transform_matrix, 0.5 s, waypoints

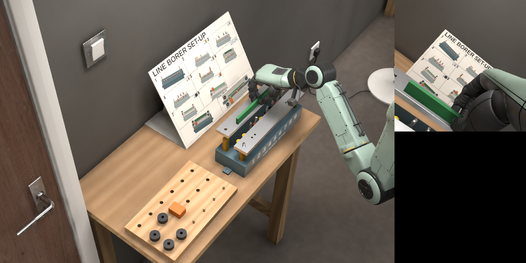R 533 -195 182, 27 -5 -96, 95 -16 28, 3, tips 20 45 148, 31 67 150, 9 67 150, -13 52 68. Base. Camera 71 1035 1426, 33 -59 -73, -87 -49 0
matrix: 0.171 0.947 0.271 0.533 0.985 -0.162 -0.053 -0.195 -0.006 0.276 -0.961 0.182; gripper: 0.003; thumb: 0.020 0.045 0.148; index: 0.031 0.067 0.150; middle: 0.009 0.067 0.150; ring: -0.013 0.052 0.068
base: 0.000 0.000 0.000

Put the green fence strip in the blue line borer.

matrix: 0.154 0.941 0.300 0.532 0.988 -0.149 -0.039 -0.197 0.008 0.303 -0.953 0.183; gripper: 0.000; thumb: 0.022 0.065 0.141; index: 0.029 0.057 0.146; middle: 0.008 0.056 0.144
